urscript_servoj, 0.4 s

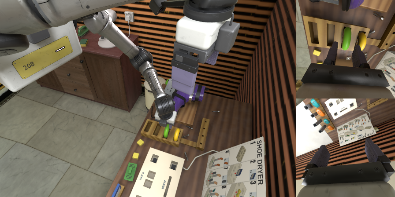R joints 117 -5 -108 42 -57 97 -135, 620 36 668, 0 0 -100, 0 100 0, 94. L joints 22 31 -45 93 29 -97 -38, 449 256 119, -2 20 -98, 97 24 3, 40. Torso joints 563. Base. Camera 713 -239 878, -42 55 -72, 82 58 -3
servoj([2.0453, -0.0907, -1.8850, 0.7288, -0.9984, 1.7010, -2.3603]) # right
rq_move(0) # right
servoj([0.3876, 0.5461, -0.7782, 1.6220, 0.5056, -1.6855, -0.6575]) # left
rq_move(147) # left
set_torso([0.563])
set_base([0.000, 0.000, 0.0000])

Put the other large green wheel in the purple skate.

servoj([2.0451, -0.0909, -1.8847, 0.7276, -0.9981, 1.7013, -2.3609]) # right
servoj([0.4069, 0.5315, -0.7755, 1.5818, 0.5270, -1.6903, -0.6789]) # left
set_base([0.000, 0.000, 0.0004])
